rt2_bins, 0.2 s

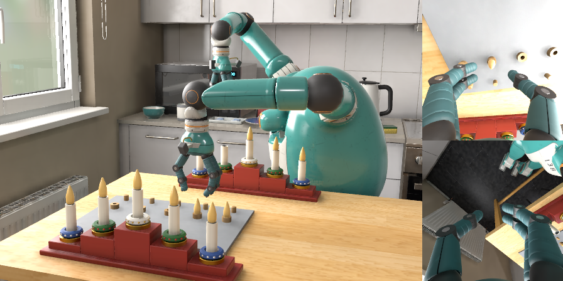R 299 -173 249, -1 0 -100, -42 91 0, 34, tips 0 -26 146, 12 24 146, -12 25 147. L 456 402 88, 0 0 -100, 80 -60 0, 54, tips 0 36 145, 12 -35 147, -12 -35 146. Base. Camera 611 1651 467, -15 -97 -20, -99 15 1

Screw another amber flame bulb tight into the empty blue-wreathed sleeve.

0 128 128 128 128 128 128 187 128 128 128 128 128 128 128 128 128 128 128 123 128 128 128 146 128 128 128 128 128 128 128 128 128 128 128 128
